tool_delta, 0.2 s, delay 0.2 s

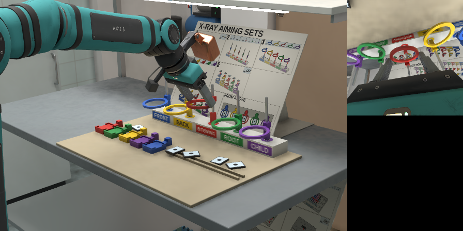R 50 427 1459, 43 82 38, -65 0 76, 73. Camera 545, -1 31 95, 100 4 0

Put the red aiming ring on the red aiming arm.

R518500526500500500490
